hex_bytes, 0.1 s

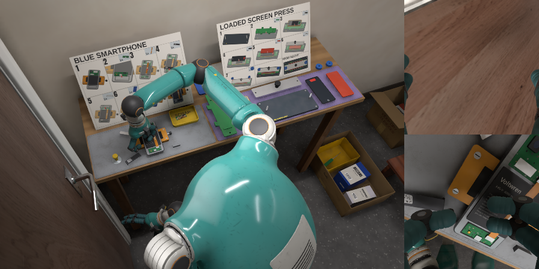R -218 1068 644, 1 100 1, 57 -1 82, 29, tips 0 -24 129, 12 23 131, -12 22 131. L -246 1309 376, -70 71 -11, 67 59 -45, 126, tips 0 75 145, 12 -74 147, -12 -74 147. Base. Camera 1903, 1 84 54, 100 -1 0

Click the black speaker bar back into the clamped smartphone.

8117B97FF7FE80165EC4F800800800800800800800800800800800800800800800000800800800800800800800800800800800800
